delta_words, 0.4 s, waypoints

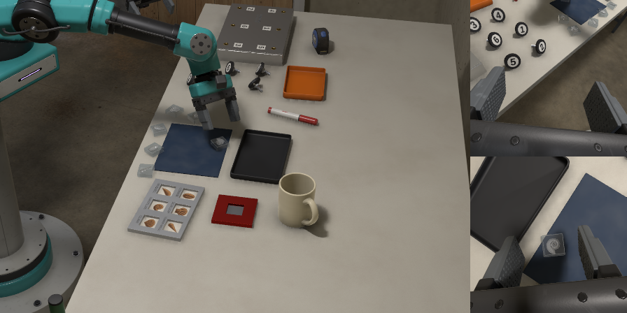R -21 1069 1572, 29 83 -47, -85 0 -52, 65. L -217 1003 2021, 46 41 -79, -87 4 -49, 94. Camera 1149, 1 60 80, 100 -1 0

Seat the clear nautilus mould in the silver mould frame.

R right 2 down 50 near 2 cw 1 close 20 L right 0
